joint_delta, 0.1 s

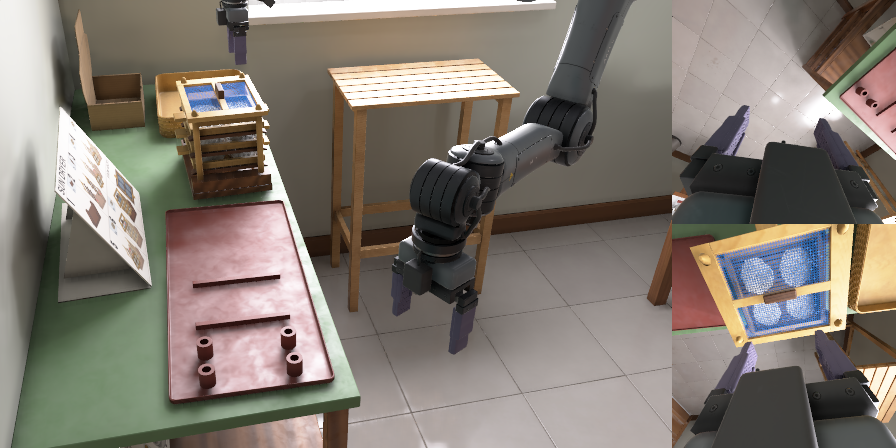R joints 41 110 -92 99 -39 8 108, 153 -671 339, 1 0 -100, -42 -91 0, 84. L joints 21 4 9 81 2 -102 -12, 545 338 309, 0 0 -100, 0 -100 0, 94. Torso joints 783. Base. Camera 1156 809 947, -57 -62 -53, -74 67 2

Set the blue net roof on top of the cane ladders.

R521553462559515489493500 L499500500497500504500500 T502 B500500500
